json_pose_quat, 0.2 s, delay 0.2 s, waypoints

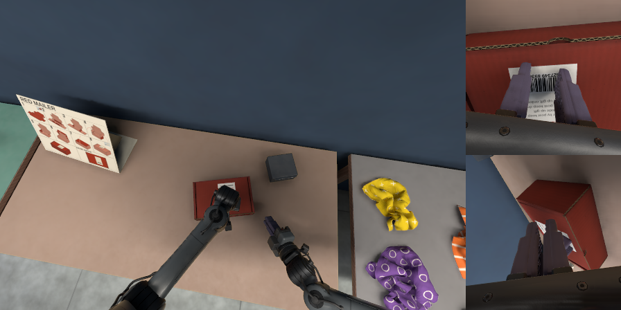R 272 -139 140, 75 34 -57, -65 20 -73, 8. L 337 20 87, 1 0 -100, 16 99 0, 30. Base. Head 0 69. Camera 216 0 995, 36 0 -93, 0 -100 0
{"right": {"position": [0.272, -0.139, 0.140], "rotation": [0.438, -0.613, 0.639, -0.154], "gripper": 0.008}, "left": {"position": [0.337, 0.020, 0.087], "rotation": [0.004, 0.078, 0.997, 0.002], "gripper": 0.030}, "base": [0.000, 0.000, 0.000], "head": [0.001, 1.200]}

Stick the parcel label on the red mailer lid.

{"right": {"position": [0.277, -0.170, 0.147], "rotation": [0.419, -0.598, 0.671, -0.127], "gripper": 0.009}, "left": {"position": [0.338, 0.020, 0.082]}, "head": [-0.003, 1.200]}
